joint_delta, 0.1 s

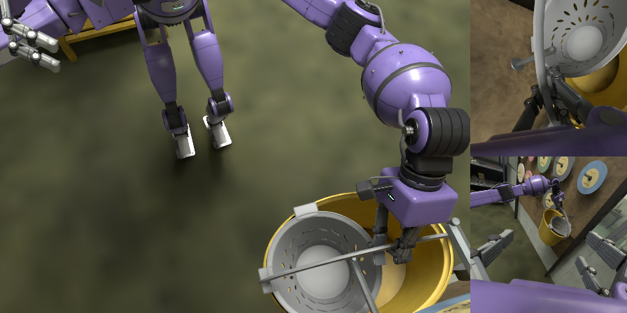R joints 55 85 50 127 -63 80 12, 397 -197 1379, 62 72 -32, 78 -61 13, 128. L joints 118 50 -43 44 -108 80 -80, 886 201 1195, 57 -22 -79, -81 5 -59, 0. Torso joints 398. Camera 874 -90 1872, -35 12 -93, 31 95 0

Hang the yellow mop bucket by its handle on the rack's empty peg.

R500499502500501501500500 L522469496421497474459500
